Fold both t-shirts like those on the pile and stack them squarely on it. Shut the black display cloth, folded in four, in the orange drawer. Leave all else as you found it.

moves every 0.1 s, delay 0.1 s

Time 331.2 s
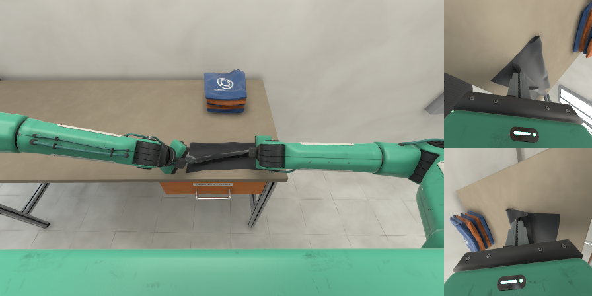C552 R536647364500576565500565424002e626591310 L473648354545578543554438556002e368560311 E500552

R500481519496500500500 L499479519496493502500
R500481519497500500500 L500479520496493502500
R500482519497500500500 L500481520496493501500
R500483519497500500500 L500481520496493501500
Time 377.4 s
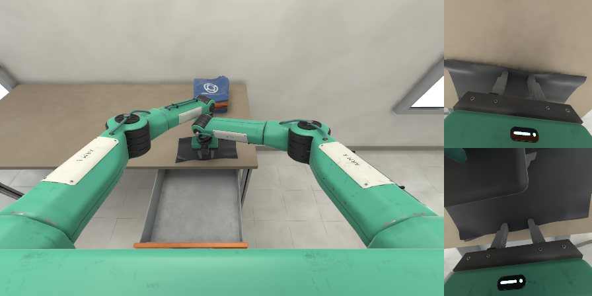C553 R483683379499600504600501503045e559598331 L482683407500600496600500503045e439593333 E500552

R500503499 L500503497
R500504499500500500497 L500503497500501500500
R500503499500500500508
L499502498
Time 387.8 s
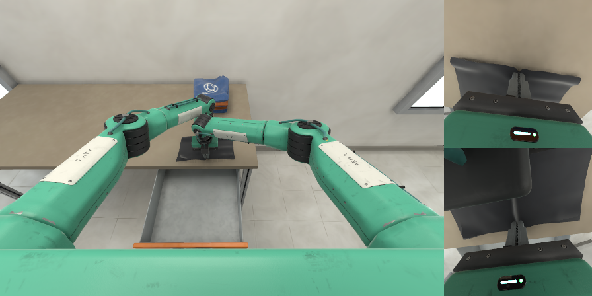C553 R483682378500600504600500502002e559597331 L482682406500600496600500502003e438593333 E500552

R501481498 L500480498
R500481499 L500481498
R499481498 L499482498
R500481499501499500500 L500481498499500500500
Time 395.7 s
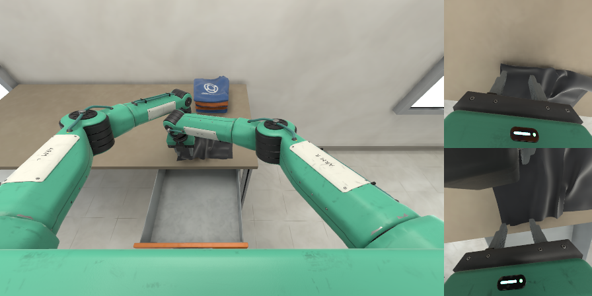C553 R459675377500600505600500500050e536594329 L458675406501600495600499500050e415589332 E500552

R500501499
hold
L501499498
hold
hold
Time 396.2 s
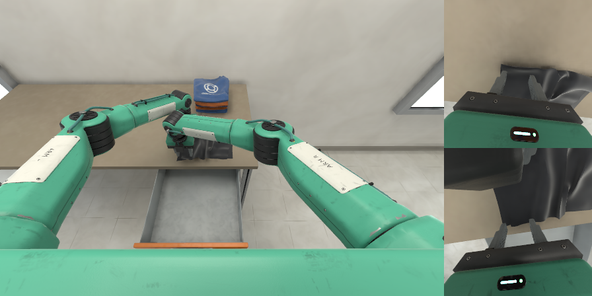C553 R458676377500600505600500500050e534594328 L458676406501600495600499500050e415589332 E500552

hold
hold
L501499499
R502499499 L502499499
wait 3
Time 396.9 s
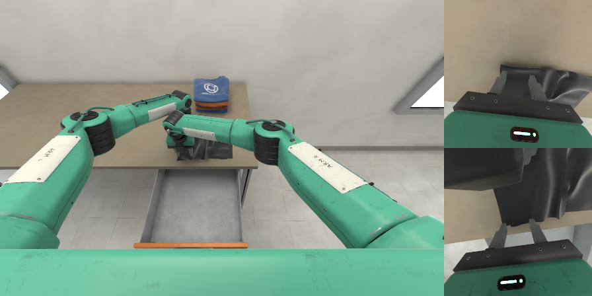C553 R458676377500600505600500500050e535594328 L458676406501600495600499500050e416589332 E500552

L499498499
L498499499500500501496
R500501498 L496500499
R500502498500500499503 L496501499500500500493
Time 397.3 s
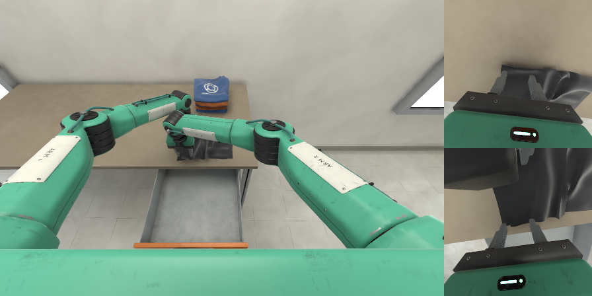C553 R458676377500600505600500500050e535594328 L458677406500600495600500500045e415589332 E500552

R499503499 L495502500
R499503499 L496502500500500500497
R500504498 L498503499
R501505498501500499500 L499503499501500501500
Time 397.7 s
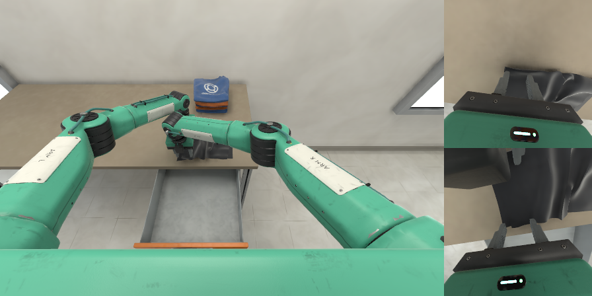C553 R458678377501600505600499500053e533595327 L456678407500600495600500500039e415590331 E500552

R501505499 L499504499
R500505499 L499504499
R500504499500500500500 L500503499
L500502499500500500497
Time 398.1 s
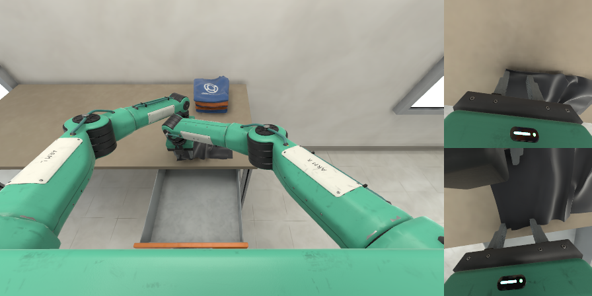C553 R457681377502600505600498500053e531596326 L455680407499600495600501500039e416591331 E500552

R502500499
L501499498
hold
hold
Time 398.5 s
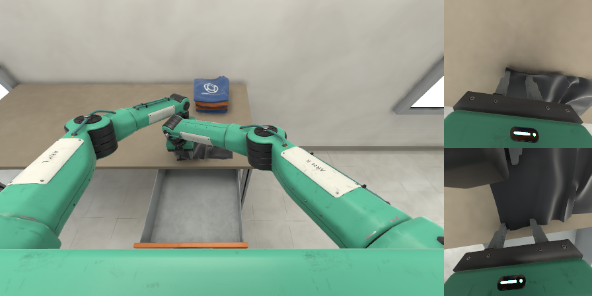C553 R457682377502600505600498500053e530597326 L455681407500600495600500500036e416592331 E500552

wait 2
R500500499 L501500499
R500503499 L501503499
R500506498 L501506498
R501506498 L500507498
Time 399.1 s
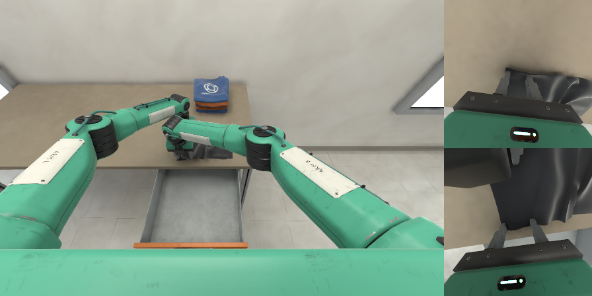C553 R457682377502600505600498500053e529597325 L455681407500600495600500500036e417592331 E500552

R501505499 L500506498
R501505499500500500497 L501505498
R501504499
R502503499 L500504498
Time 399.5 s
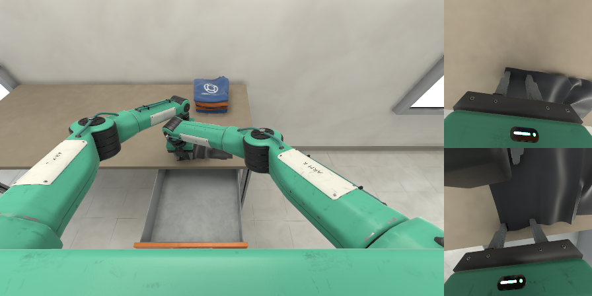C552 R457684378502600505600498500052e528598325 L454683408500600496600500500036e418594332 E500552

L500504498499500500500
L501503498
R502503499500500499497 L501503498499500500497
R503502499
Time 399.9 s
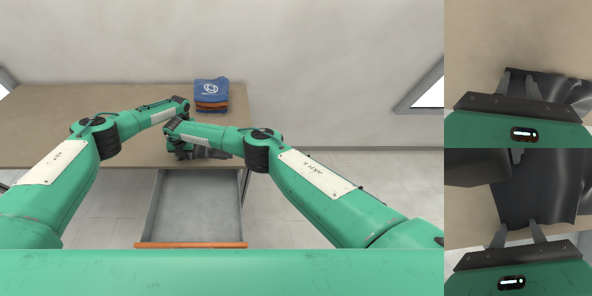C552 R457684378501600505600499500050e528598325 L454683408500600495600500500036e418594332 E500552

R503502499500500498495 L502502498500500500497
R503502499 L503502498
R503502499500500499496 L503502498500500500496
R504503499500500499500 L503503498
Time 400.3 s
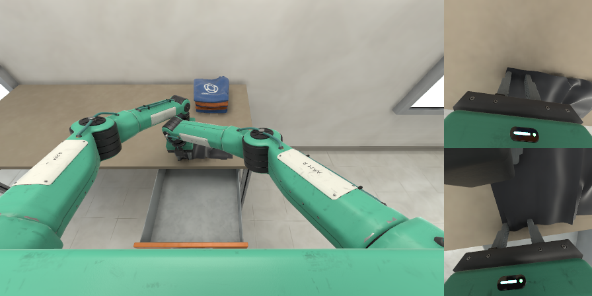C552 R457684378502600505600498500042e528598325 L455683408500600495600500500030e418593331 E500552

R504502499500500499494 L503502498499500500497
L504502498
R504502499500500498496 L503503498500500500496
L503503498
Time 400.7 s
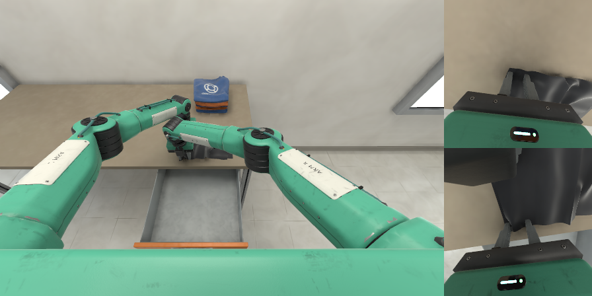C552 R457684378502600505600498500033e528598325 L456683408500600495600500500025e419594332 E500552

R503503498500500499495 L502502497500500500496
R503503498500500499500 L503502498
L503503498
hold
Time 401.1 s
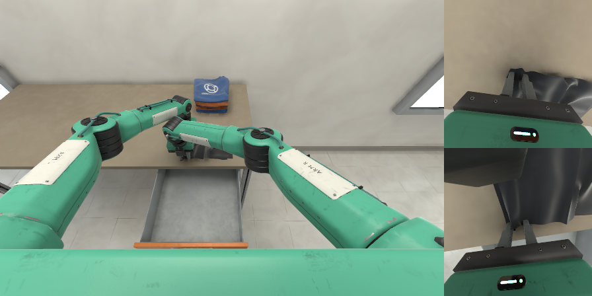C552 R458684378503600505600497500025e528598325 L457683408500600495600500500018e420594332 E500552

hold
R503502499500500499495 L501503498499500500497
R504503499 L502503498
R504503499500500499497 L503503498500501500497
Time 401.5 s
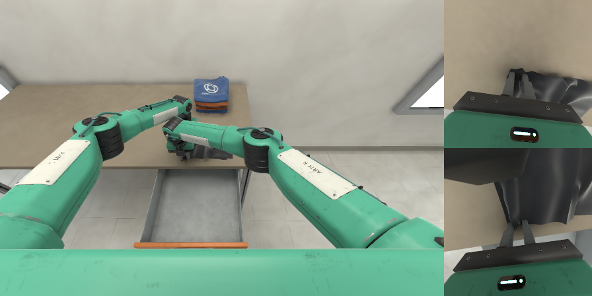C552 R458684378504600505600496500020e528598325 L457683408500600495600500500017e420594332 E500552

R504502498500500500500
R505502499500500500497 L503502497
L503502497
R504503499500500500497 L503503498499500500497
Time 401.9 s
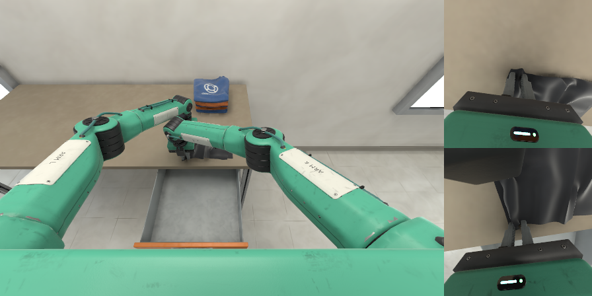C552 R458684378503600505600497500015e529598325 L457683408500600495600500500014e420594332 E500552

R504503498 L503503498499500500508
R505502499500501499494 L503502498500500499494
R504502499500501499494 L503502498500500499494
R503503499 L502503498500500500494
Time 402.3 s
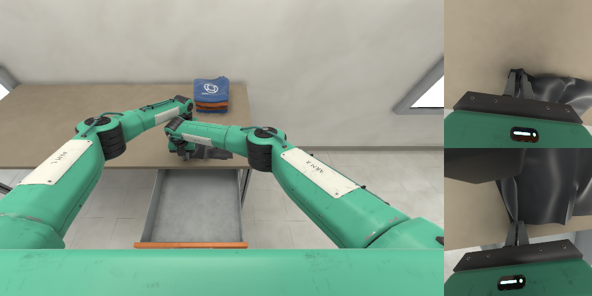C552 R459684378503600505600497500004e530598326 L458683408500600495600500500013e421594332 E500552

hold
hold
L502502498
L502502497500500500490
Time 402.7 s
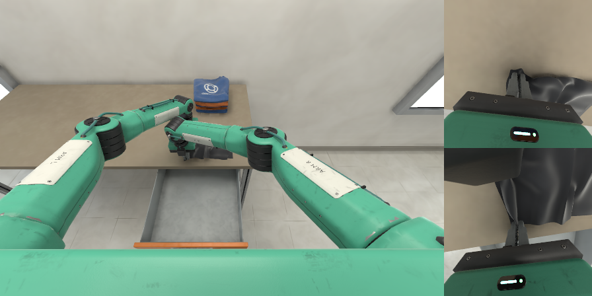C552 R459684378503600505600497500003e530598326 L458683408500600495600500500005e421594332 E500552

L502503498
hold
hold
hold
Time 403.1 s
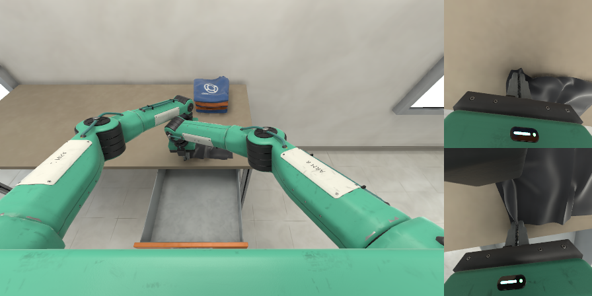C552 R459684378503600505600497500003e530598326 L458683408500600496600500500004e421594332 E500552

R503502499500499500500 L501503498499500500500
R503502499501499500500 L501502498
R502501498501499501500 L501502498499500500500
R502500498501499501500 L501501498499499500500
R502498499501498501500 L502501497498499500500
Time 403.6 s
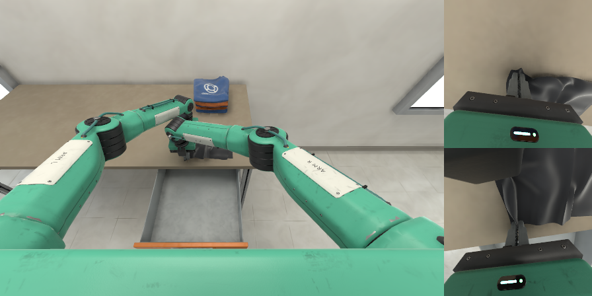C552 R459684378502600506600498501003e532598326 L458683408500600495600500500004e421594332 E500552

R502496499 L502499498498499500500
R502494499501499501500 L502498498499499500500
R502491498 L501494498499499500500
R502489498501500501500 L501490498
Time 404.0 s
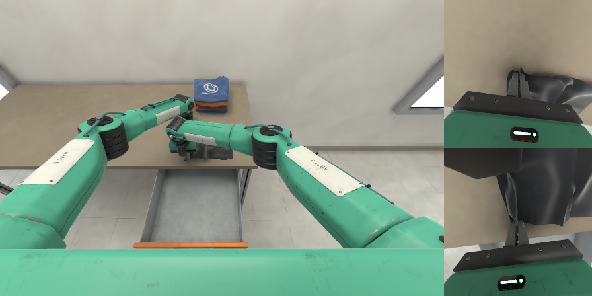C553 R460683377501600507600499503003e534597327 L459683407500600492600500502002e423594332 E500552

R503487498501500500500 L503486499
R503485499501500500500 L503485498499500500500
R503484499 L504483498
R504484499 L504483499
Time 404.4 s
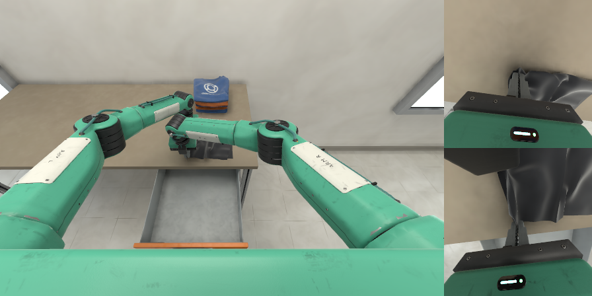C553 R460679377500600508600499503003e538594329 L459679407500600491600500502002e421592332 E500552

R505483498 L504483499
R505483498 L504483498
R504483499 L504483498
R504485499 L504485499
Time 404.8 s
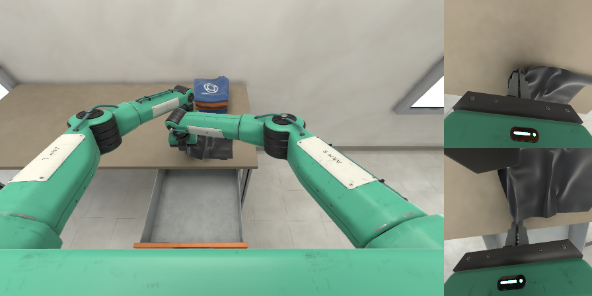C553 R462671377500600509600500503003e542591331 L461671407500600491600500502002e419589333 E500552

R503489498 L503489499
R503493498 L503493498
R502496499 L502496499
L501498499
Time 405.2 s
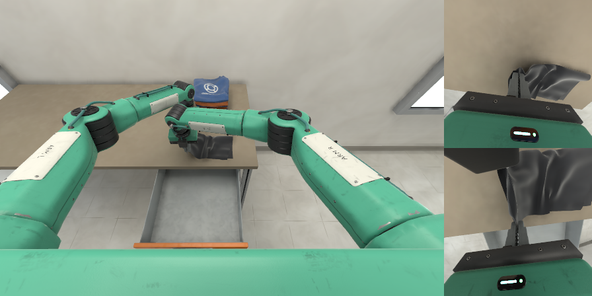C553 R463667377500600508600500503003e544589332 L462667407500600490600500502002e418586333 E500552

hold
hold
hold
R501496498 L501496498
R501494499 L501493499
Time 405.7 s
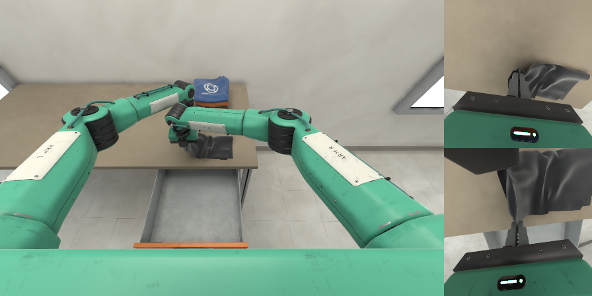C553 R463667377500600508600500503003e544588332 L462667407500600490600500502002e418586333 E500552

R502492499 L501491499
R502491498 L501491499
R502488498 L502488499e502494501
R502486499501500500500 L502485499e502490503
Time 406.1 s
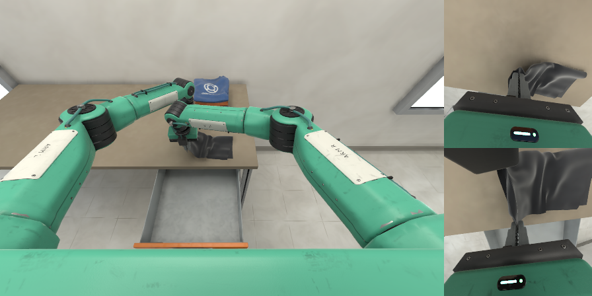C553 R463663377500600508600500503003e545587333 L462664407500600490600500502002e417585333 E500552

R502483499 L502483499e501491502
R502481499 L502481499
R503479499 L503478499
R504477498 L503477499
